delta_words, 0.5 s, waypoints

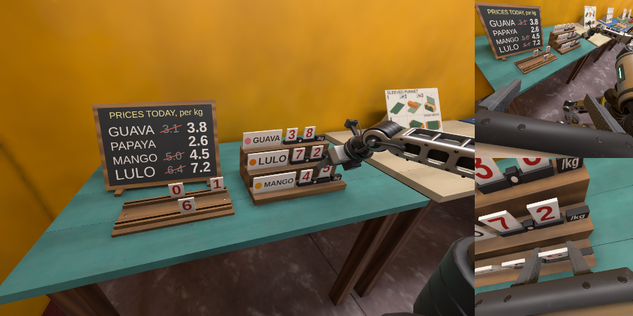R 310 318 524, -16 76 63, 97 0 24, 43. L -408 65 -32, 55 48 69, 79 -4 -61, 110. Head -33 29. Camera 420, 0 49 87, 100 0 0

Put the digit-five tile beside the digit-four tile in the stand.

R down 19 near 1 tipaway 0 close 10 L right 0
